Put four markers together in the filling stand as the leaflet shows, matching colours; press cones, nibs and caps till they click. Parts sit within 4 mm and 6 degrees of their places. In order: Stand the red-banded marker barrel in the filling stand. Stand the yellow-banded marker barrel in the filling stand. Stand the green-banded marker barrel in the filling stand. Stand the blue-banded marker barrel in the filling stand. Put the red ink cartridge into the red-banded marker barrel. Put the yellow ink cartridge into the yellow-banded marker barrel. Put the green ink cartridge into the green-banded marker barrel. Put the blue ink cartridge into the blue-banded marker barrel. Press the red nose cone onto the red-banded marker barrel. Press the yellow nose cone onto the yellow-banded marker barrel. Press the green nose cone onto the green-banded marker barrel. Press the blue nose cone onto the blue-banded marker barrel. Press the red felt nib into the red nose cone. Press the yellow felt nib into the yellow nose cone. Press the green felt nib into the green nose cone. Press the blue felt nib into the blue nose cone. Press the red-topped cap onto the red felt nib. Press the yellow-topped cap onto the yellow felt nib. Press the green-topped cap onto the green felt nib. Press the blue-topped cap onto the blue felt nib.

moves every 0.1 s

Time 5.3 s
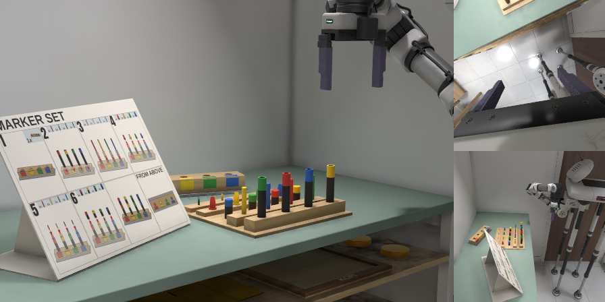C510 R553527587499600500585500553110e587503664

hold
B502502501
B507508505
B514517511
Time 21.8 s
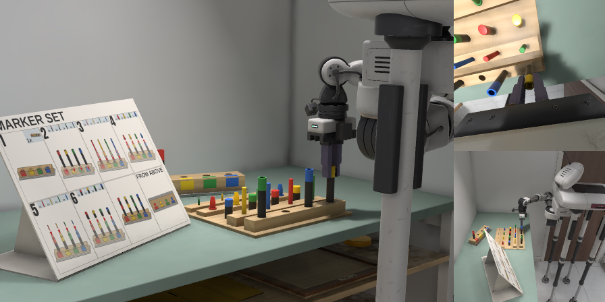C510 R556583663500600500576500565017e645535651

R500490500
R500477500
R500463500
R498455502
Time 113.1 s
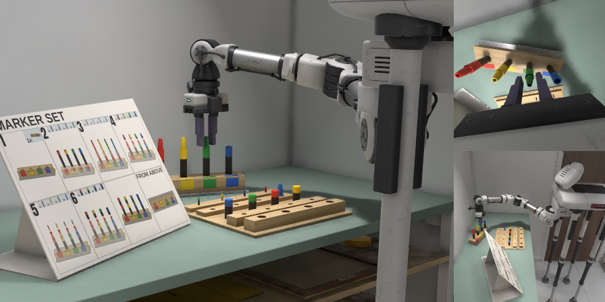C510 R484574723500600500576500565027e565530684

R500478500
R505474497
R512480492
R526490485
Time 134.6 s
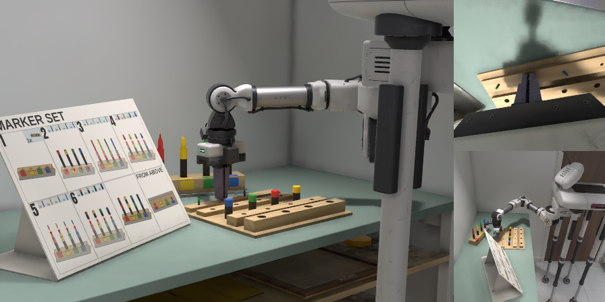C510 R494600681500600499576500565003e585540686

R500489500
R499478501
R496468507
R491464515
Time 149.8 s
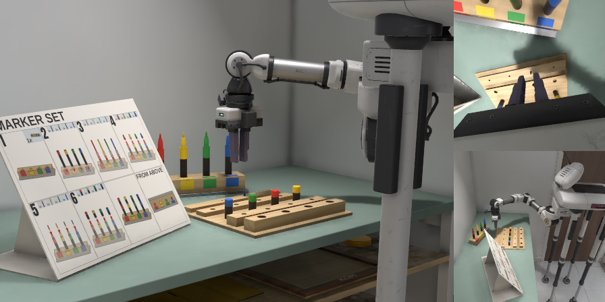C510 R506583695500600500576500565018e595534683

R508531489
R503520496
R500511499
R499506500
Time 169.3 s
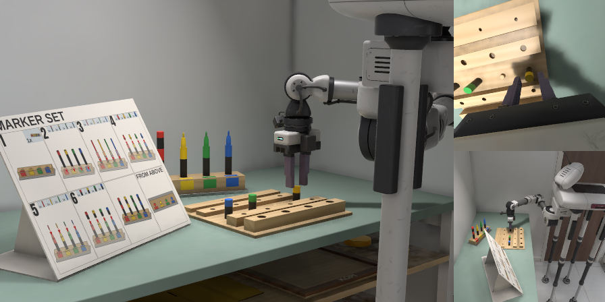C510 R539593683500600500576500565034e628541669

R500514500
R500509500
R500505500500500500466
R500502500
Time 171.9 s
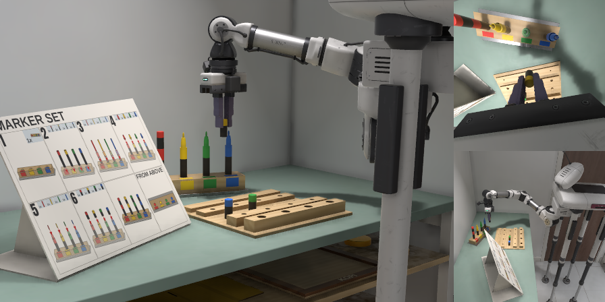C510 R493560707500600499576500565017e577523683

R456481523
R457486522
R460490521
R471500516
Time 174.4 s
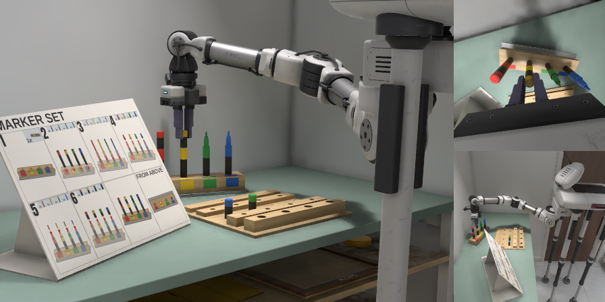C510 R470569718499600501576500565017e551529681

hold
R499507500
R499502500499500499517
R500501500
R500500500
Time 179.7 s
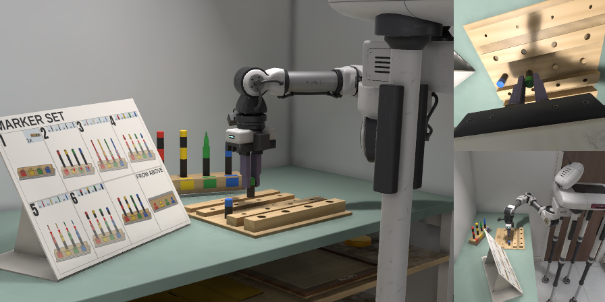C510 R511589663500600500576500565017e599533682

R485467535
R483468540
R482470541
R481471542
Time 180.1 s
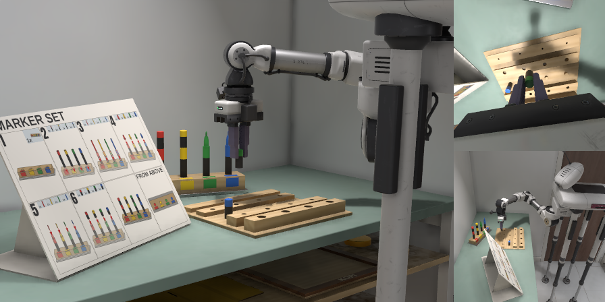C510 R503573680500600499576500565017e593528682

R481472543
R481473544
R481475544
R480477544500500500500
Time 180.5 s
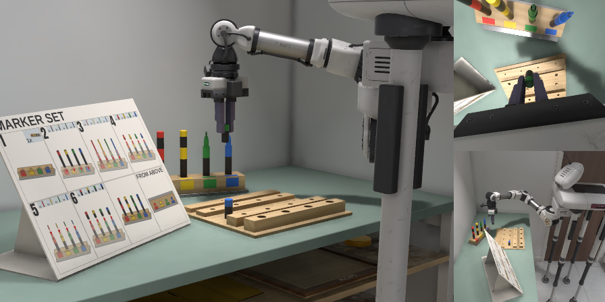C510 R495562699500600499576500565017e582523683

R480478545
R480481545
R482486543
R486496533
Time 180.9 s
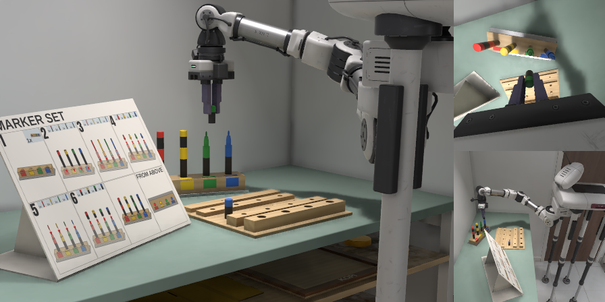C510 R487553717500600499576501565017e565521682

R491506521
R495513510
R498514503
R500510501
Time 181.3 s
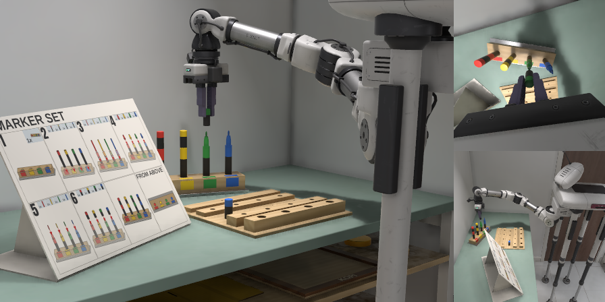C510 R485557723500600500576500565017e561523682

R500506500
hold
R500501500
hold
hold
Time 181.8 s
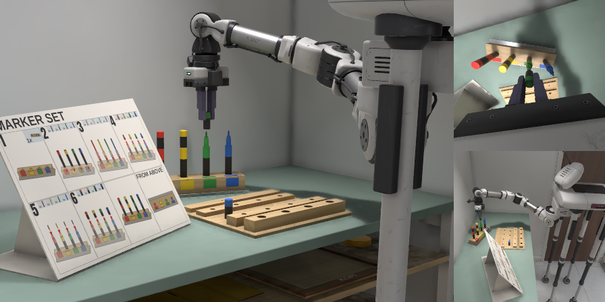C510 R485558723500600500576500565017e561523682

hold
R499508500
R499516500
R500521501
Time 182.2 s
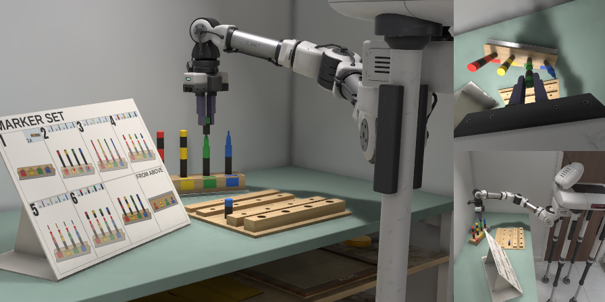C510 R484563723500600500576500565017e562525683

R500521500
R500517500
R500512500
R500509500
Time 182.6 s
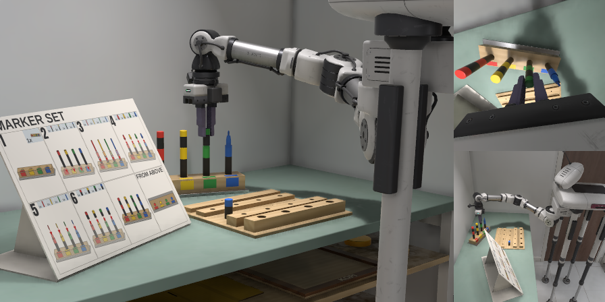C510 R484569723500600500576500565017e563529684

R500509500
R500511500
R500513500
R500513501
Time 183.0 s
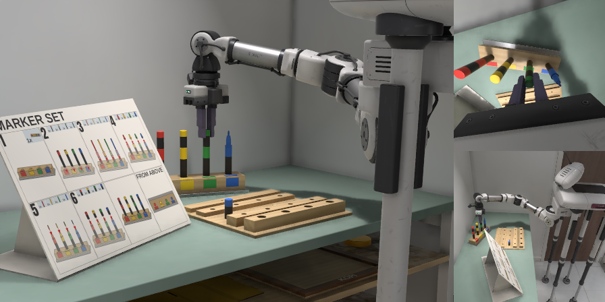C510 R484569723500600500576500565017e564529684

R500513501
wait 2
R500507501
R500503501499500499517
R500501500
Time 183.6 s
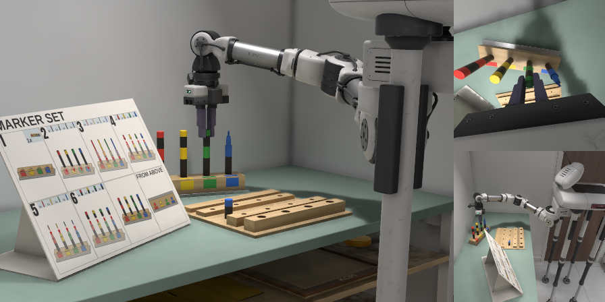C510 R484569723500600500576500565017e564529684

R500501500
hold
hold
hold
hold
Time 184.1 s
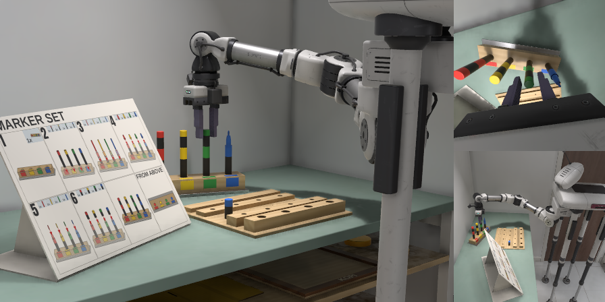C510 R484570723500600500576500565034e564529684

hold
R500489500
R500479499
R501477494
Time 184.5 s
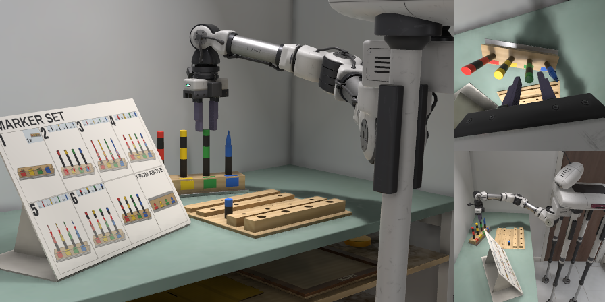C510 R484565723500600500576500565034e563527683

R503482487
R506490472
R508498458
R510504449
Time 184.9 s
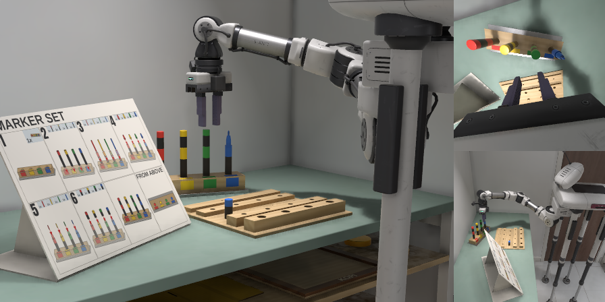C510 R487561712500600500576500565034e569524683

R510509447500500500500
R510512446
R510514447
R510515447e517500499
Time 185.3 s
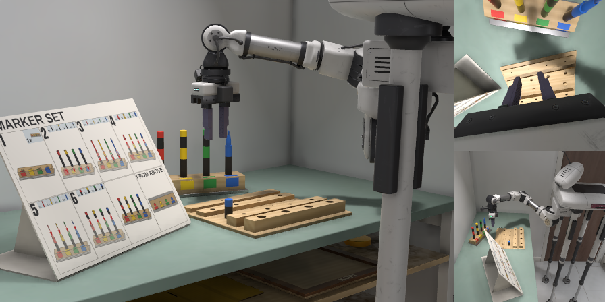C510 R491566687500600500576500565034e579525683

R510517447
R510519448
R509520448
R509522449
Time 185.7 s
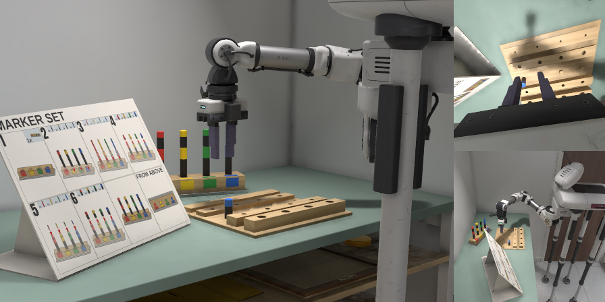C510 R495573667500600500576500565034e584525683

R509524452500500500500
R507526460
R505526471
R503522484
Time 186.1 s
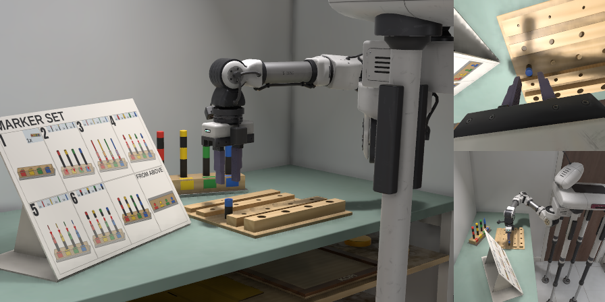C510 R498585650500600500576500565034e582528684

R501517495
R500511500
R500506500
hold
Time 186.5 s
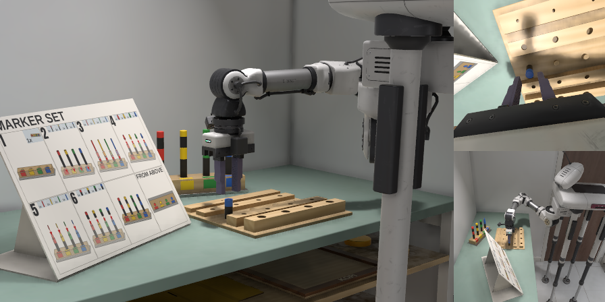C510 R498589649500600500576500565034e582530684

hold
hold
R500509500
R500518500
R500519500
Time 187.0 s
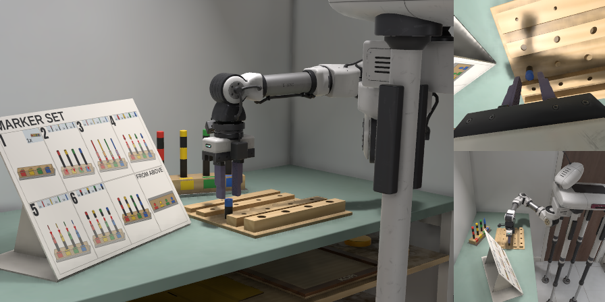C510 R498593649500600500576500565034e582532685

R500514499
R500509500
R500506500500500500466
hold
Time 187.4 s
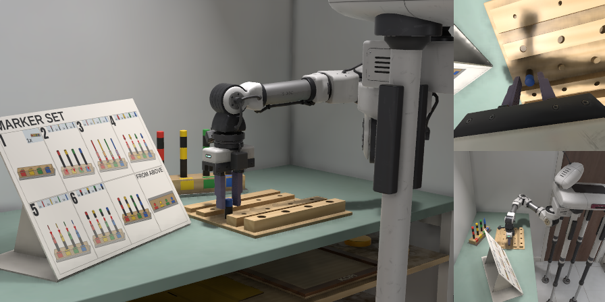C510 R499597649500600500576500565034e581534685

R500501500
hold
hold
hold
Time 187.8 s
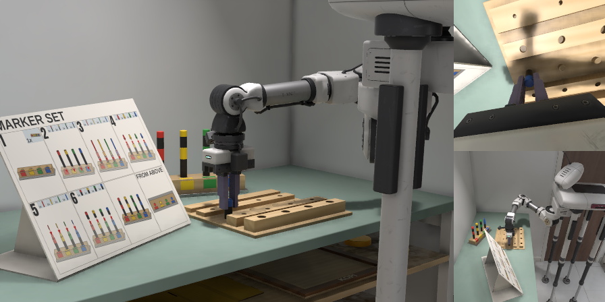C510 R499598649500600500576500565017e581534685

hold
hold
R500491500
R500481502
R500475509
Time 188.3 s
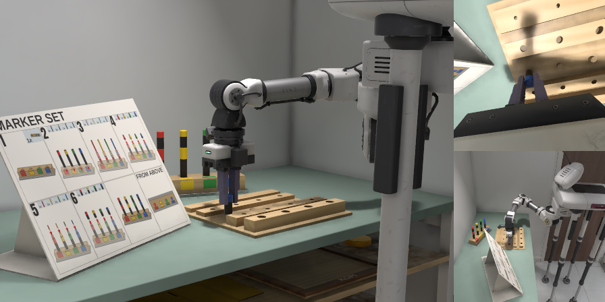C510 R499594649500600500576500565017e582532685

R500472518
R501471530
R500470539
R500471544
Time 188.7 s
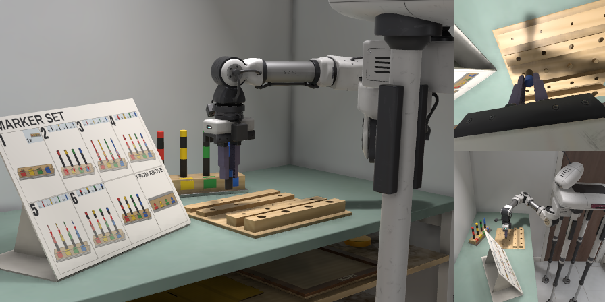C510 R499582661500600500576500565017e586528683

R500472546500500500500
R501473547
R501474547
R500476548
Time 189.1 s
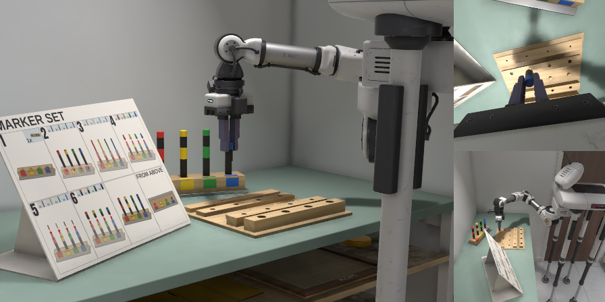C510 R499571678500600499576501565017e588526682

R499477548
R500478548
R500479549
R500480550
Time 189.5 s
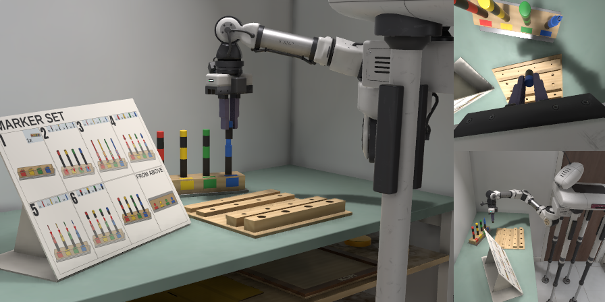C510 R499560701500600499576500565017e584523682

R500482550500500500500
R499485549
R499490546
R500499534
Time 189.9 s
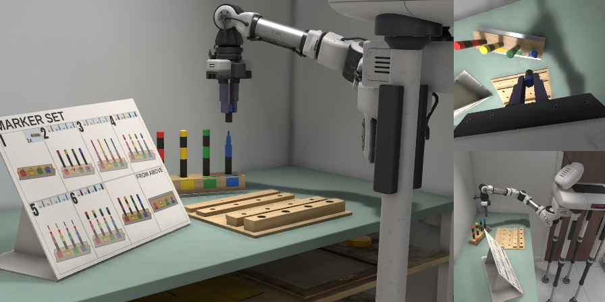C510 R499553722500600499576501565017e575521682

R500508521
R500513511
R499513503
R499510500
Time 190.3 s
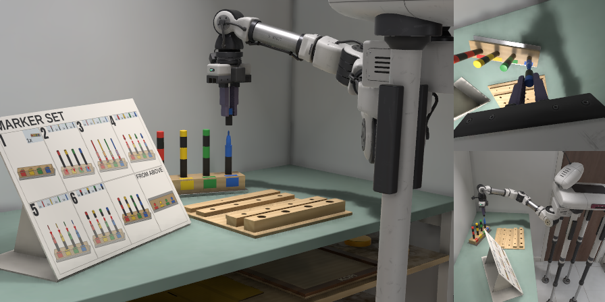C510 R499557728500600499576500565017e573523683

R500506500
hold
hold
hold
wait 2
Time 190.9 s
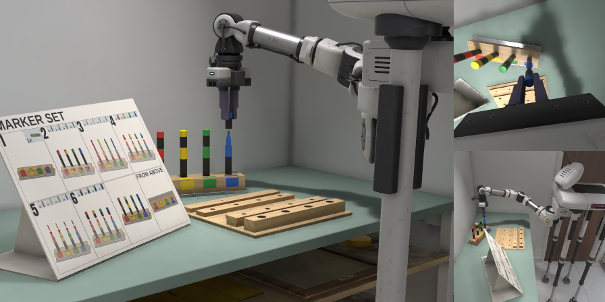C510 R499559728500600500576500565017e573524683

R500508499
R499516499
R500521500
R500520500
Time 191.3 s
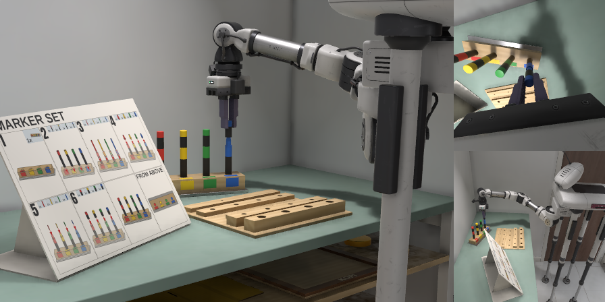C510 R499565728500600500576500565017e575527684

R500516500
R500512500
R500510499
R500510499
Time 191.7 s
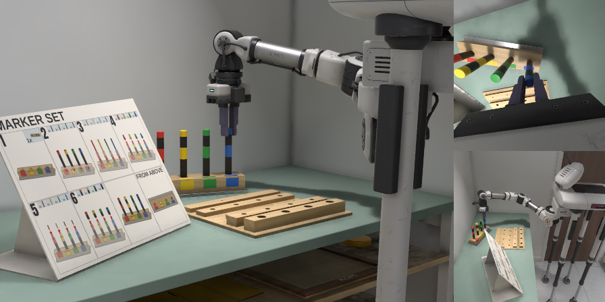C510 R499569728500600500576500565017e576529684

R500512500
R500514501
hold
R500514501
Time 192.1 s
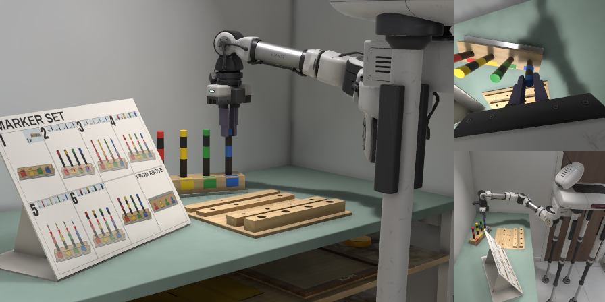C510 R499569727499600500576500565017e576530685

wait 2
R500508501
R500503501499500499517
R499501501
hold
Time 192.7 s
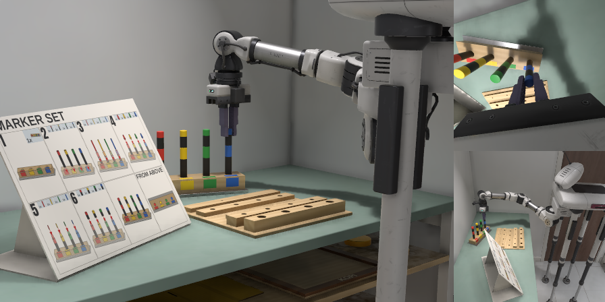C510 R499569728500600500576500565021e576529684

R500500500
hold
hold
hold
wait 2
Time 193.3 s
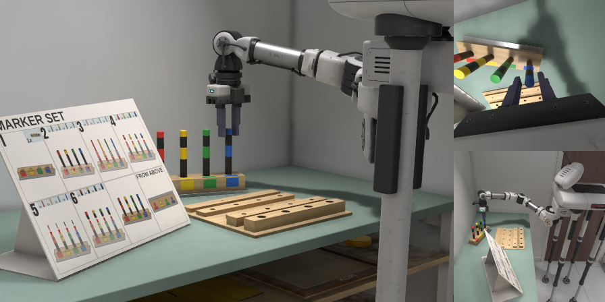C510 R499569728500600500576500565034e576529684

R500491500
R500480500
R500468500
R499462498
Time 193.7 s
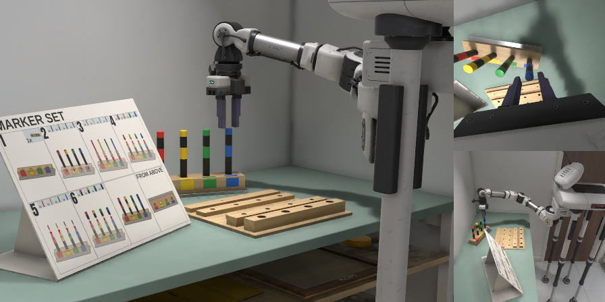C510 R499564728500600500576500565034e574526684

R492467487
R485476476500500500536
R486485478
R492492487
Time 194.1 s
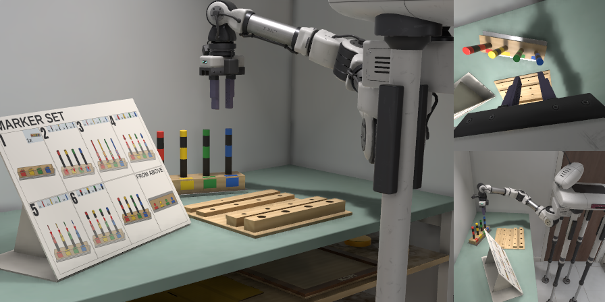C510 R494550720500600500576500565041e571520682

R496497494
R498498497
hold
hold
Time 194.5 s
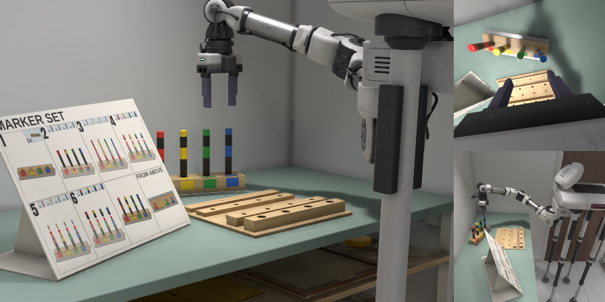C510 R493549719500600500576500565070e570519681

hold
hold
hold
hold
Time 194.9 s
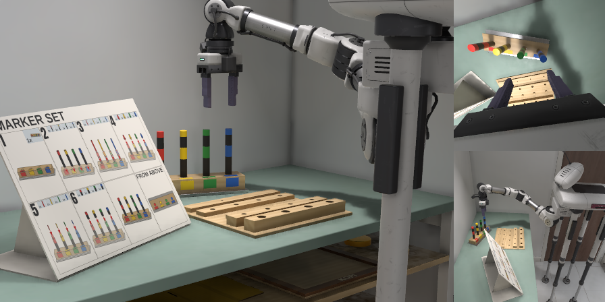C510 R493549719500600500576500565070e570519681

hold
hold
hold
hold
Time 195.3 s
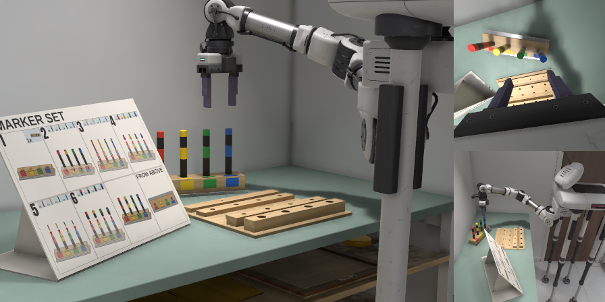C510 R493549719500600500576500565070e570519681

done
